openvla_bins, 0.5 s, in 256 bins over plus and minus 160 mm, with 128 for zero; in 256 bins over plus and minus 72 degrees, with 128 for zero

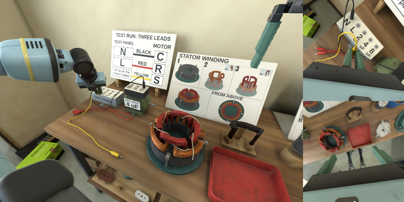R 251 -59 207, 0 81 59, 87 29 -40, 110. L -271 -49 626, -8 45 89, 98 -12 15, 11. Base. Camera 435, 0 -81 -59

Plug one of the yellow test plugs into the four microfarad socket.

128 128 128 128 128 128 255 159 80 153 179 158 149 0 128 128 128
